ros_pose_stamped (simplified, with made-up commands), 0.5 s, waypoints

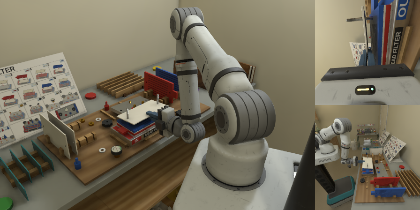R 422 -294 102, 91 -40 -12, -11 5 -99, 3. Base. Camera 55 580 703, 31 -81 -50, -93 -36 1
pose: {position: {x: 0.4221, y: -0.2944, z: 0.1023}, orientation: {x: -0.411, y: 0.627, z: -0.554, w: 0.363}}
gripper: {position: 0.0028}
base: {forward: 0.0000, left: 0.0000, turn_left: 0.000}

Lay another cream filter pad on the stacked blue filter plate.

pose: {position: {x: 0.4225, y: -0.2940, z: 0.0925}, orientation: {x: -0.416, y: 0.634, z: -0.546, w: 0.357}}
gripper: {position: 0.0004}
base: {forward: -0.0003, left: 0.0000, turn_left: 0.000}
